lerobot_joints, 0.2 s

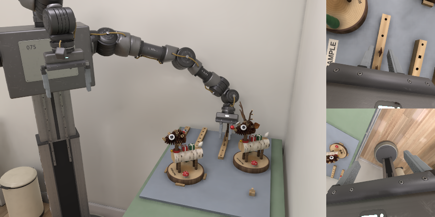R joints 142 -11 -137 83 -34 57 -169, 527 4 1353, 0 0 -100, 0 -100 0, 110. L joints 48 73 -116 38 3 57 -120, 354 750 923, 35 -35 -87, -70 -71 0, 35. Torso joints 920. Base. Camera 1471 -126 1662, -83 40 -38, 44 90 -2
{"right_j1.pos": 142.4, "right_j2.pos": -10.6, "right_j3.pos": -137.5, "right_j4.pos": 83.2, "right_j5.pos": -34.1, "right_j6.pos": 56.9, "right_j7.pos": -169.1, "right_grip.pos": 100, "left_j1.pos": 47.8, "left_j2.pos": 73.0, "left_j3.pos": -115.8, "left_j4.pos": 37.7, "left_j5.pos": 3.2, "left_j6.pos": 57.3, "left_j7.pos": -120.5, "left_grip.pos": 32, "t1.pos": 919.8, "forward.pos": 0.0, "left.pos": 0.0, "turn_left.pos": 0.0}

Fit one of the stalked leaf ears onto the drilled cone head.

{"right_j1.pos": 142.3, "right_j2.pos": -10.6, "right_j3.pos": -137.5, "right_j4.pos": 83.1, "right_j5.pos": -34.1, "right_j6.pos": 57.0, "right_j7.pos": -169.1, "right_grip.pos": 100, "left_j1.pos": 46.8, "left_j2.pos": 72.6, "left_j3.pos": -115.0, "left_j4.pos": 37.1, "left_j5.pos": 3.6, "left_j6.pos": 57.3, "left_j7.pos": -120.1, "left_grip.pos": 32, "t1.pos": 919.8, "forward.pos": 0.0, "left.pos": 0.0, "turn_left.pos": 0.0}
